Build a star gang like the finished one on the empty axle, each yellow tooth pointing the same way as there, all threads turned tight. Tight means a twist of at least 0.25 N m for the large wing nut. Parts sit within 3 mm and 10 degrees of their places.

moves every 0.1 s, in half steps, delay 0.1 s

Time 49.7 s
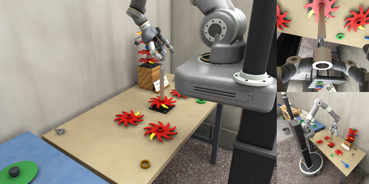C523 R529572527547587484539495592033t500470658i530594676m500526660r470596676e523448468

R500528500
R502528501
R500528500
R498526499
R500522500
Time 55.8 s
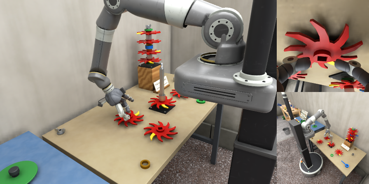C523 R479642496550587502497500600047t500464658i530622659m500534660r470625657e483496463

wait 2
R500502500t500503500i500503498m500496500
Rt500504500m500495500
R500502500m500495500
Rt500506500m500495500
Rt500506500m500495500
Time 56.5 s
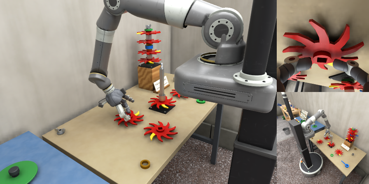C523 R479642496550587502497499600039t500467658i530624657m500529660r470625657e483497463

Rm500495500
Rt500499500m500495500
Rt500499500m500499500
Rt500506497i500497503m500489495r500496503
Rt500514493i500493506m500479488r500493506
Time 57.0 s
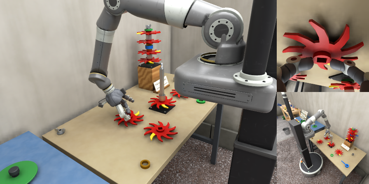C523 R479642496550587502497499600032t500469658i530624657m500524660r470624658e483497463

Rt500520490i500493506m500470482r500493506
Ri500492506r500492506
Rt500520490i500492506r500492506
Ri500492506r500492506
R500498500i500492505r500492505
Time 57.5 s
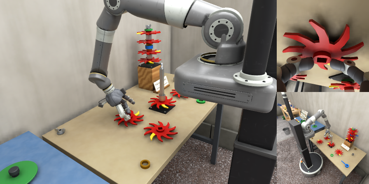C523 R479642496550587502497500600031t500470658i530612667m500524660r470612667e483497464

R500496500i500492505r500492505
R502492501i500492505r500492505
R502482501t500520489i500492505r500492505
R502468501
R507448504
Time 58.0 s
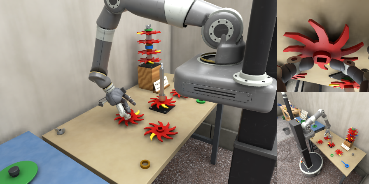C523 R479639496550587502497499600031t500470659i530600674m500524661r470600675e484494463

R515428510500502500500
R523408517500508500500
R528400519498512499500
R528398519498514499500e547428509
R529396518499518497500
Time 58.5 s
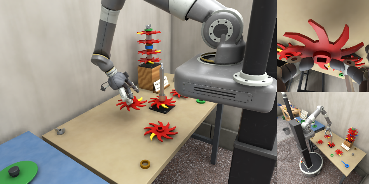C523 R486615500549587498505500600031t500470659i530599675m500524661r470599675e493474463

R527394517501520498500
R525394518500520500500
R525396518498522499500
R526398519498522499500
R528398519499524497500
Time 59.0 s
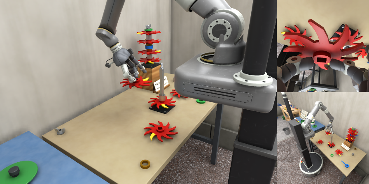C523 R493587505548587488525500597031t500470659i530599675m500524661r470599675e507457461

R530398520499524497500
R538402527498522499500
R548412533500520500500
R565436544501520498500
R577462550499520497500
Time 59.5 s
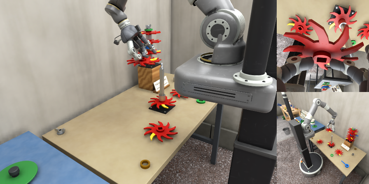C523 R506563513544587479544499590031t500470659i530599675m500524661r470599675e520446460

R580490554498516499500
R579512551500514500500
R571520542500510500500
R555518534500506500500
R535512523
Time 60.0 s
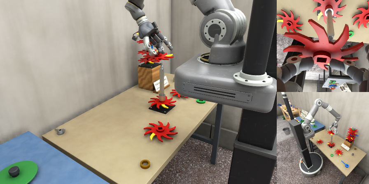C523 R526566525541587472555500584031t500470659i530599675m500524661r470599675e525448469

R520506513
R509500505
R502498501
hold
hold
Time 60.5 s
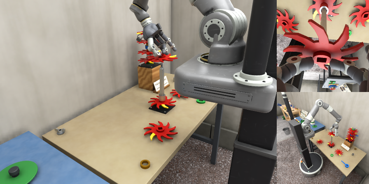C523 R529567527541587473555500584031t500470659i530599675m500524661r470599675e525449470

R499504502500502500500
R499512502497504501500
R499520502
R500524500
R501524498
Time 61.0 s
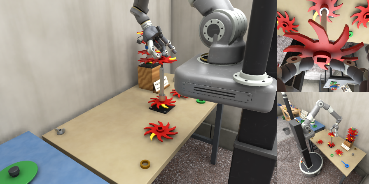C523 R529572528541586471556501583031t500470659i530599675m500524661r470599675e524452473

R501524498
R500524500
R500524500
R498522499e500510513
R498516499
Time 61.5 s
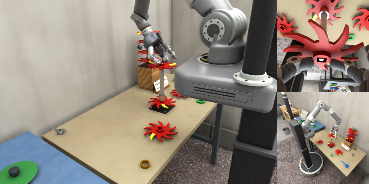C523 R528580527541586471556501583031t500470659i530599675m500524661r470599675e522455476

R502514501
R500516500
R500524500
R500532500
R500546500
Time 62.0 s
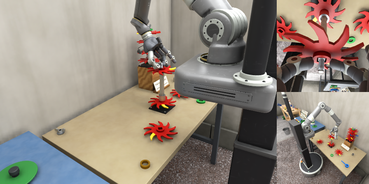C523 R528587527541586471556501583031t500470659i530599675m500524661r470599675e520459479

R500560500
R500576500t500521488m500471483r500500499
R500588500
R501588498r500499500
R501578498r500496501
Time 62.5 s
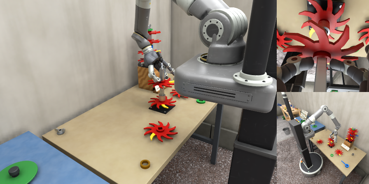C523 R528609527541586470556502583031t500470659i530599675m500524661r470598675e515472488

R501556498
R502534501
R502518501
R501510498
R501508498
